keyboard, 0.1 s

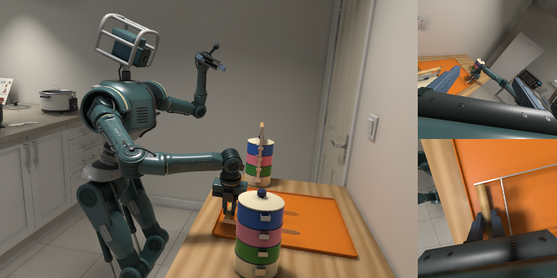R 94 499 1004, 5 96 27, 97 1 -22, 17. L 18 12 1518, 25 13 -96, -89 -37 -28, 110. Base. Camera 544, 1 24 97, 100 -5 0

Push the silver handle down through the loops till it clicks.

R> d3 r14 s1 i2 e3 l1 x17
